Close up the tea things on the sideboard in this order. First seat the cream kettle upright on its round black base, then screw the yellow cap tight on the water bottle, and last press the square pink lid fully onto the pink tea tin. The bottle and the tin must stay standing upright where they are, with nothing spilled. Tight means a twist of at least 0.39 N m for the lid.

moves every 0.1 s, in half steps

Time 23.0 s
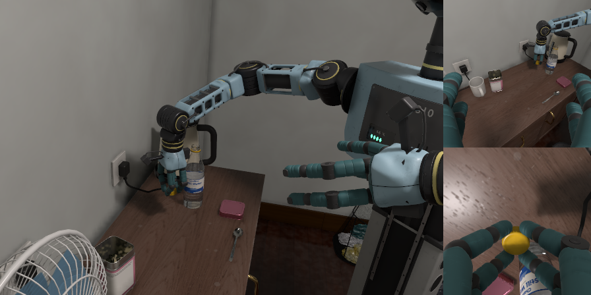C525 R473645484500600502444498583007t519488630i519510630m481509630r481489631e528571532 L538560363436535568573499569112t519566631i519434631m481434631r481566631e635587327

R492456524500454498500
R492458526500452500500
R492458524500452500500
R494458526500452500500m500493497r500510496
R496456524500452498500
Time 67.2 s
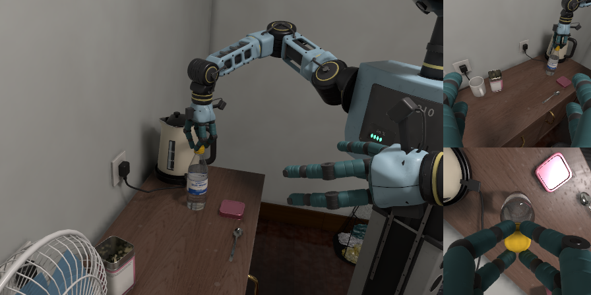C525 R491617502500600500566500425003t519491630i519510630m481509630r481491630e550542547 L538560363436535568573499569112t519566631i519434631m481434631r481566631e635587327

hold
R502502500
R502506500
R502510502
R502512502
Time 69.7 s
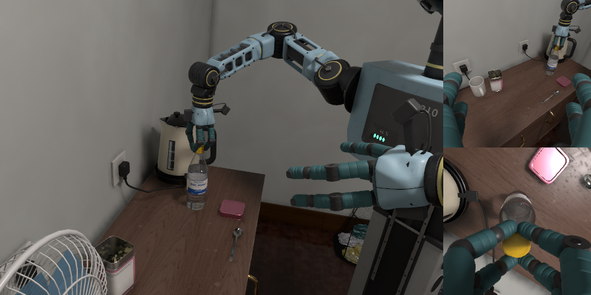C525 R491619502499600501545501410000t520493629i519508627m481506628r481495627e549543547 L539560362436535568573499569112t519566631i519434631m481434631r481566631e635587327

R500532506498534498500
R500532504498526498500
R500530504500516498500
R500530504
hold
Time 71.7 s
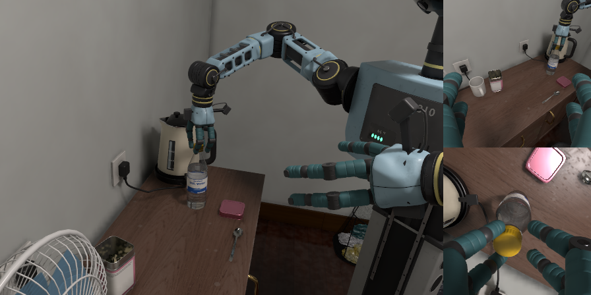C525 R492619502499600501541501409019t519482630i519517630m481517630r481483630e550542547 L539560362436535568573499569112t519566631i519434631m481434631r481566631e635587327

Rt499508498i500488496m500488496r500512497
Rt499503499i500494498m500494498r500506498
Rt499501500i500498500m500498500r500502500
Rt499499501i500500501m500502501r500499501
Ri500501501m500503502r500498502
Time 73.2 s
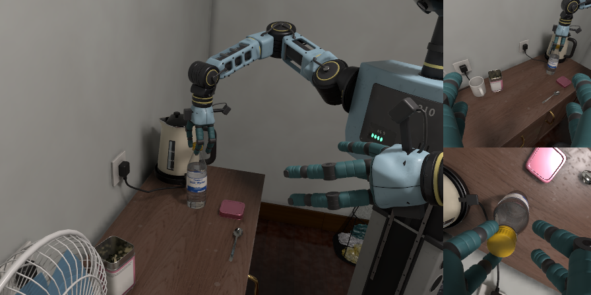C525 R492619502499600501541501409034t519473631i519523631m481523631r481475630e550543547 L539560362436535568573499569112t519566631i519434631m481434631r481566631e635587327

Rt500508498i500488497m500488497r500511498
Rt499508498i500489497m500489497r500511497
Ri500495499m500495499r500507499
Rt499500501i500502501m500502501r500500501
Rt500497502i500505502m500505502r500496502
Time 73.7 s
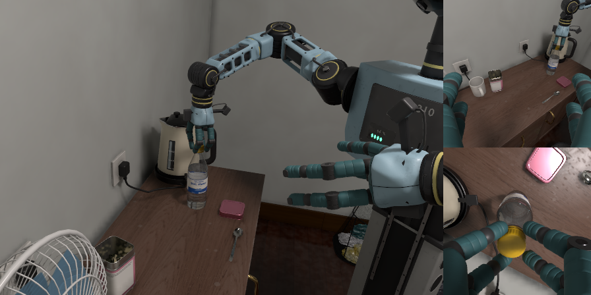C525 R492619502500600501541501409016t519483629i519515629m481514629r481486628e549543547 L538560363436535568573499569112t519566631i519434631m481434631r481566631e635587327

Ri500505501m500505501r500494502
R502500502t499496501i500505501m500505501r500494502
R500498502t499496501i500504501m500505501r500494502
R500496502t499491501i500510501m500510501r500488502
R500494502t499491501i500510501m500510501r500488502
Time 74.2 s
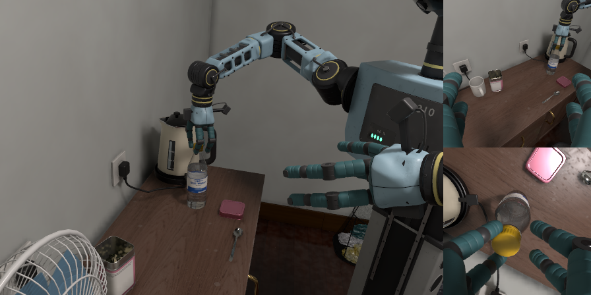C525 R491619502500600501541501409032t519475630i519523631m481524631r481479630e550542547 L538560363436535568573499569112t519566631i519434631m481434631r481566631e635587327

R502490502t499492501r500488501
R502486500t499495501r500490501
R502486500t499497500r500492500
hold
hold
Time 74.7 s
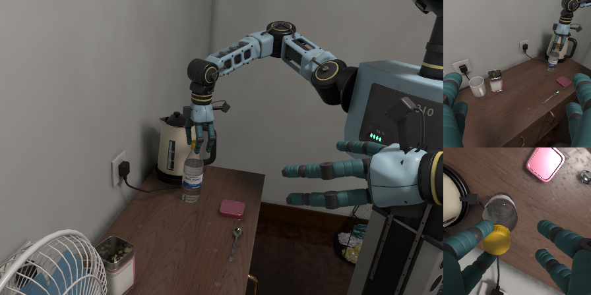C525 R491617502500600500541500409045t519468631i519529631m481529631r481467631e550542548 L538560363436536568573499569112t519566631i519434631m481434631r481566631e635587327

Rt499504499i500494499m500495499r500506499
Rt499509499i500488498m500488498r500514498
Rt499513497i500482495m500482495r500521495
Rt499506499i500492498m500492498r500511498
Rt499500501i500505502m500505502r500498501
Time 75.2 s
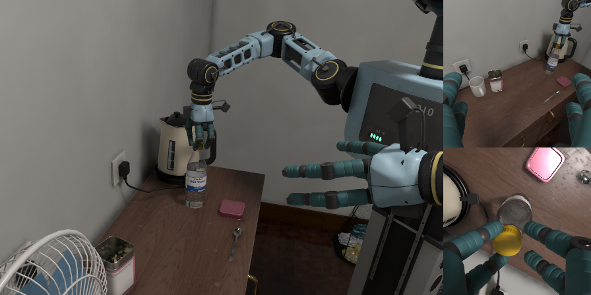C525 R491617502500600500541500409022t519477630i519515628m481516628r481483628e550542548 L538560363436536568573499569112t519566631i519434631m481434631r481566631e635587327

R502496494t499497502i500508503m500508503
R498496488
R494498484
R494502484
R498506488
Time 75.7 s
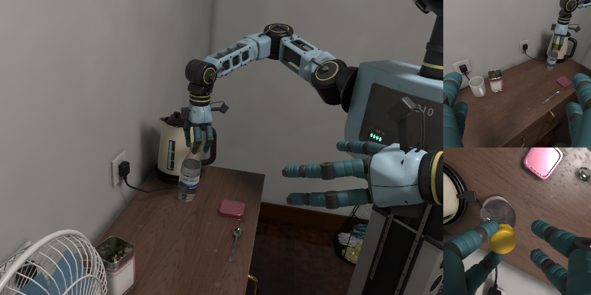C525 R490617500500600500541500409033t519473632i519523631m481523631r481476631e548544547 L538560363436536568573499569112t519566631i519434631m481434631r481566631e635587327

R500506494
R504510498
R504514500
hold
R502512500t500497500i500506500m500505500r500495501
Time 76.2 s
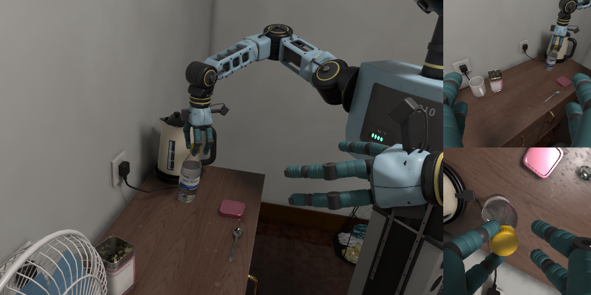C525 R490618499499600501541501409032t519475631i519523631m481523631r481478630e547544547 L539560362436535568573499569112t519566631i519434631m481434631r481566631e635587327

hold
hold
hold
hold
R500500506
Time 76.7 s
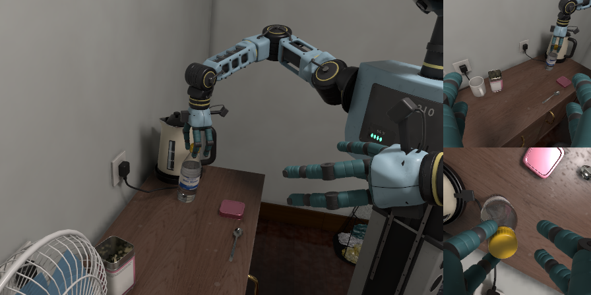C525 R490620499500600501541501409041t519472631i519528631m481528631r481474631e547545547 L538560363436535568573499569112t519566631i519434631m481434631r481566631e635587327

R498496510
R494496514t499500500
R492498516
R490498518
R490498518
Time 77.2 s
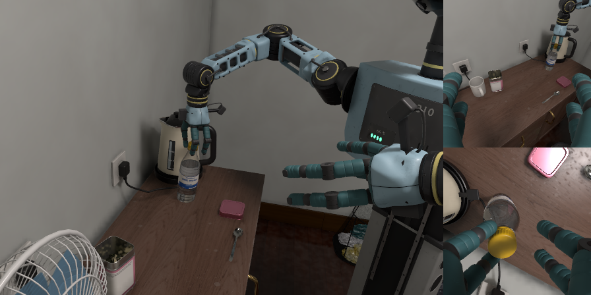C525 R488619502500600500541500409041t519471631i519529631m481528631r481473631e547544547 L538560363436535568573499569112t519566631i519434631m481434631r481566631e635587327

R488498518
R488498520
R488500520
R488498520
R488500520
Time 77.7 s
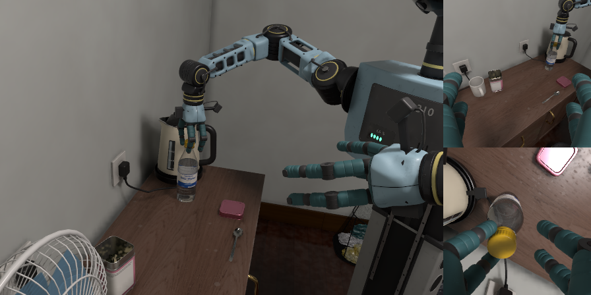C525 R485619506500600500541500409041t519471631i519529631m481528631r481473631e547544547 L538560363436535568573499569112t519566631i519434631m481434631r481566631e635587327

R490498518
R494498512
R498498506
hold
hold
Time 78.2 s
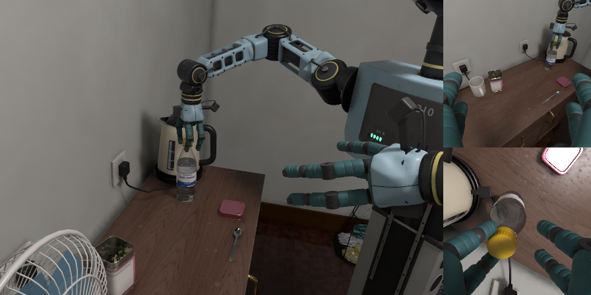C525 R483619509500600500541500409041t519471631i519529631m481528631r481473631e547545547 L538560363436535568573499569112t519566631i519434631m481434631r481566631e635587327

hold
Rt500499500i500501500m500501500r500498500
Rt500495500i500505500m500505500r500494500
Rt500491500i500509500m500510500r500490500
Rt500491500i500509500m500510500r500490500
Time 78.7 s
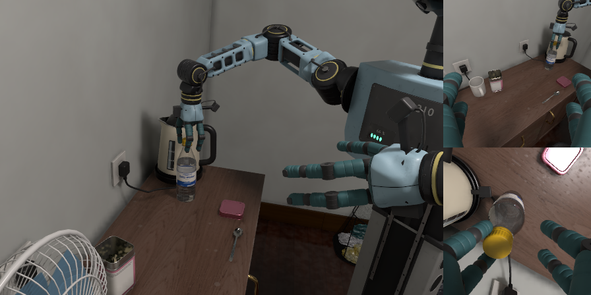C525 R483619508500600500541500409053t519465631i519534631m481534631r481467631e547545547 L538560363436535568573499569112t519566631i519434631m481434631r481566631e635587327

Rt499493500i500507500r500491500
Rt499495499r500493499
Rr500495499
hold
Rr500497500
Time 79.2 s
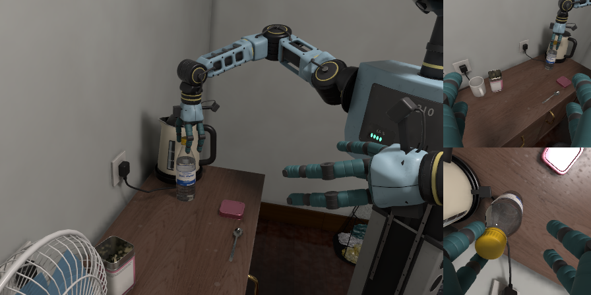C525 R483619509500600500541500409064t518459631i519539631m481538631r481459631e547545547 L538560363436535568573499569112t519566631i519434631m481434631r481566631e635587327

Rr500498500
Rt500501500
Rr500499500
Rt500502501r500500501
Rt500502501
Rr500502500
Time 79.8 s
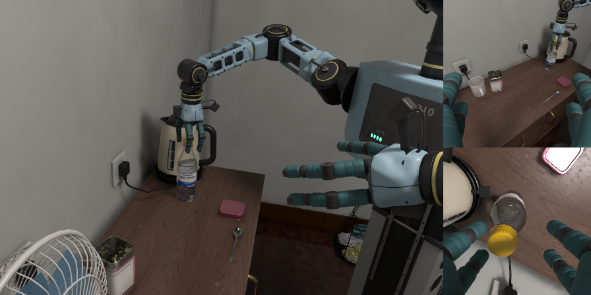C525 R483619509500600500541500409062t518461631i519539631m481539631r481459631e547545547 L538560363436535568573499569112t519566631i519434631m481434631r481566631e635587327

hold
hold
Rr500501500
hold
hold
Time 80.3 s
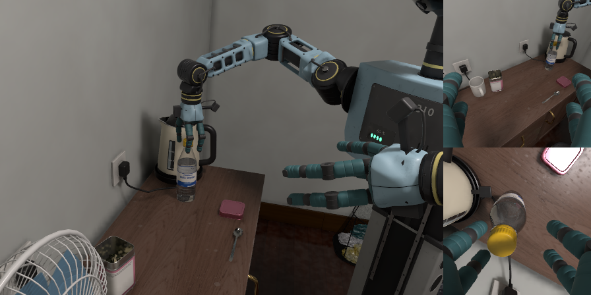C525 R483619509500600500541501409062t518461631i519539631m481539631r481461631e547545547 L538560363436535568573499569112t519566631i519434631m481434631r481566631e635587327

hold
R504500502t500499500i500501500m500502500r500499500
R504510510t500494500i500506500m500506500r500495500
R504520520m500506500r500494500
R502536520t500495499i500506500m500506500r500494500
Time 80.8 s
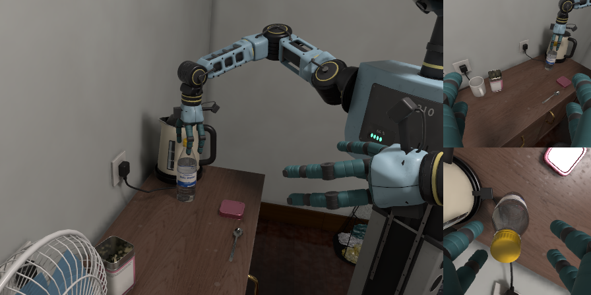C525 R484621510500600500541500409072t518456631i519544631m481543631r481457631e547544547 L538560363436535568573499569112t519566631i519434631m481434631r481566631e635587327

R502546516
R502556508
R504560504t500499500
R504558502
R504550500
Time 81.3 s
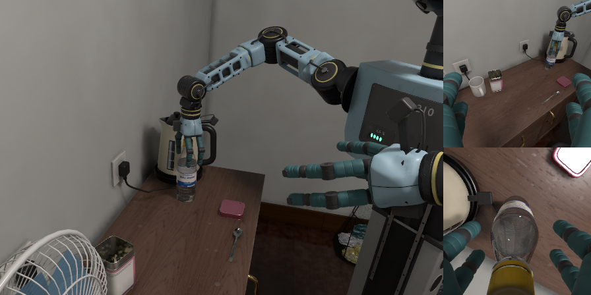C525 R484633512500600500541500409076t518454631i519546631m481546631r481454631e545547546 L538560363436535568573499569112t519566631i519434631m481434631r481566631e635587327

R504534500
hold
hold
hold
hold
Rt500506500i500495500m500495500r500505500
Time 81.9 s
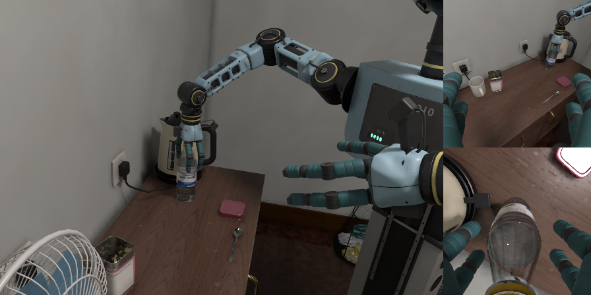C525 R484637512500600500541501409076t518454631i519546631m481546631r481454631e544548546 L538560363436535568573499569112t519566631i519434631m481434631r481566631e635587327

hold
Rt500506500i500495500m500495500r500505500
Rt500505500i500495500m500495500r500505500
Rt500505500i500495500m500495500r500505500
Rt500505500i500495500m500495500r500505500
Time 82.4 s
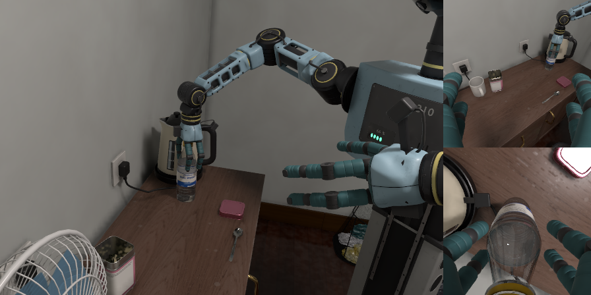C525 R484637512500600500541501409059t518463631i519538631m481538631r481461631e544548546 L538560363436535568573499569112t519566631i519434631m481434631r481566631e635587327

Rt500505500i500495500m500495500r500505500
Rt500505500i500495500m500495500r500501500
Rt500505500i500495500m500495500r500499500
Rt500505500i500495500m500495500r500499500
Rt500499500i500495500m500495500
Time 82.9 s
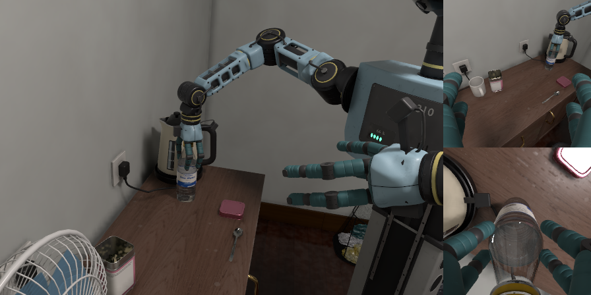C525 R484636512500600501541501409046t518469631i519532631m481532631r481462631e544548546 L538560363436535568573499569112t519566631i519434631m481434631r481566631e635587327

Ri500495500m500495500
Ri500495500m500501500
Ri500495500m500502500
Ri500495500
Ri500495500
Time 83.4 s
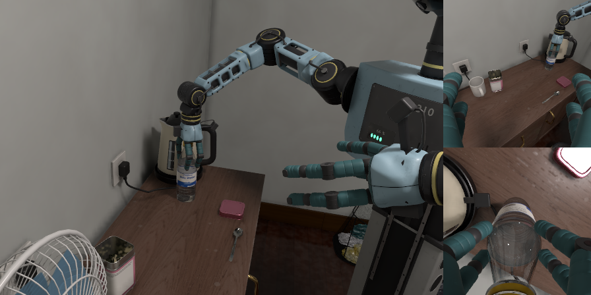C525 R484637512500600500541500409043t518467631i519526631m481532631r481462631e544548546 L538560363436535568573499569112t519566631i519434631m481434631r481566631e635587327

Ri500499500m500499500r500501500
Rt500505499i500494498m500493499r500507499
Rt500509499i500488497m500487498r500513499
Rt500511498i500485495m500484497r500516498
Rm500486497
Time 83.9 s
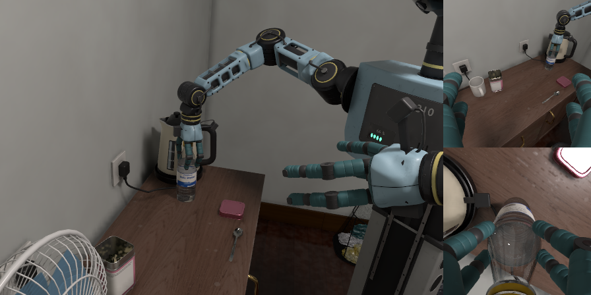C525 R484637512500600500541500409038t519469631i519523631m481528631r481464631e544548546 L538560363436535568573499569112t519566631i519434631m481434631r481566631e635587327

hold
Ri500486496
Rt500508499
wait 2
R504492496
R506486494
R512484484
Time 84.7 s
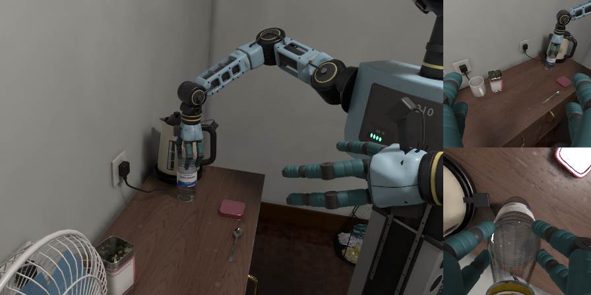C525 R484636511500600500541500409038t519469631i519523631m481528631r481465631e544548546 L538560363436536568573499569112t519566631i519434631m481434631r481566631e635587327

R520486476
R523492470
R523492468
R521496470
R520500474
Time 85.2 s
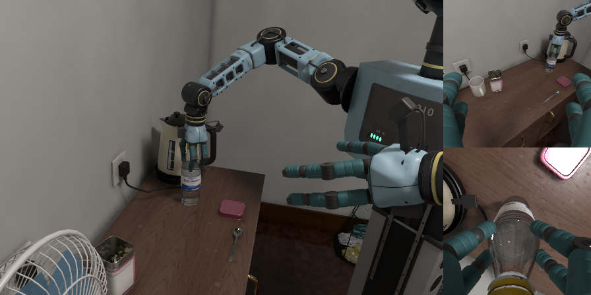C525 R488635505500600501541501409035t519470631i519521630m481526631r481466631e544547546 L538560363436536568573499569112t519566631i519434631m481434631r481566631e635587327

R516506482
R510508490
hold
hold
hold
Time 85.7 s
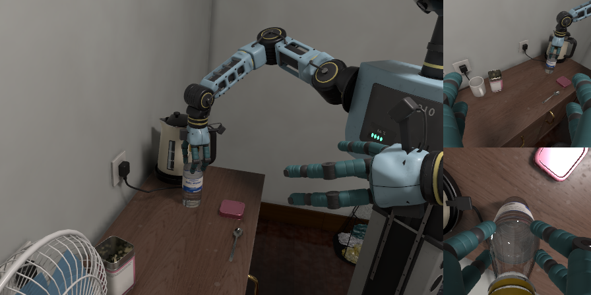C525 R489636504499600501541501409035t519470631i519521630m481526631r481466631e544547546 L539560363436535568573499569112t519566631i519434631m481434631r481566631e635587327

R502508498t500506499i500492498m500492498r500509499
Rt500502500i500497500m500497500r500503500
Rt500499500i500501500m500501500r500499500
Rt500497500i500503500m500504500r500497500
Rt500495500i500505500m500506500r500496500
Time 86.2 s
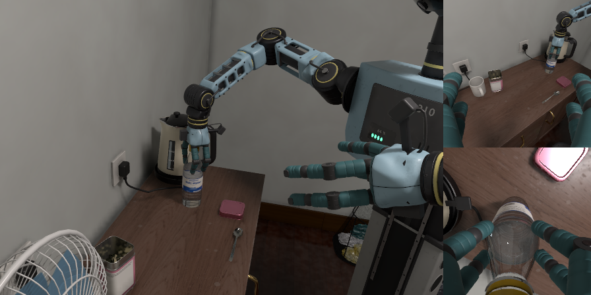C525 R489636504499600501541501409040t519467631i519523631m481528631r481463631e544548546 L539560363436535568573499569112t519566631i519434631m481434631r481566631e635587327

Rt500483500i500526500m500521500r500484500
Rt499480499i500528499r500480499
Rt499484499i500520500r500484499
Rt500497500i500508500m500506500r500498500
Rt500503501i500501500r500506500
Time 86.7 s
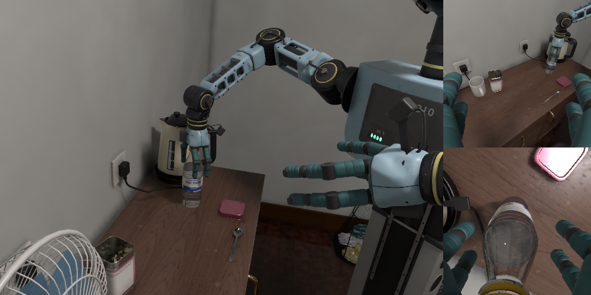C525 R489637504500600501541501409084t519449630i519549631m481547631r481446631e544548545 L538560363436535568573499569112t519566631i519434631m481434631r481566631e635587327

hold
hold
Rt500501500
hold
hold
R502476502t500501500i500499500m500499500r500501500
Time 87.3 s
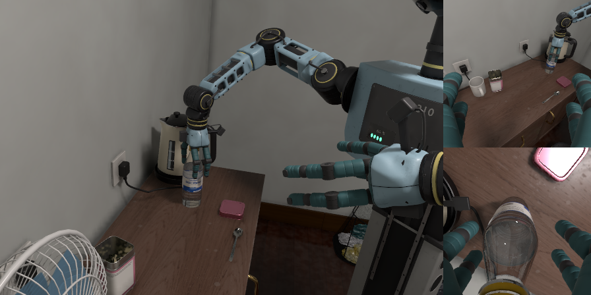C525 R489637504500600500541500409080t519452631i519548631m481548631r481451631e544548545 L538560363436535568573499569112t519566631i519434631m481434631r481566631e635587327

R500452504i500498500r500503500e516492508
R498430506t500505501i500493501m500493501r500508501
R500418506t500505500i500495500m500495500r500506500
R500404504i500495500m500496500r500506500
R500396502498498500500t500509500i500496500m500491500r500505500
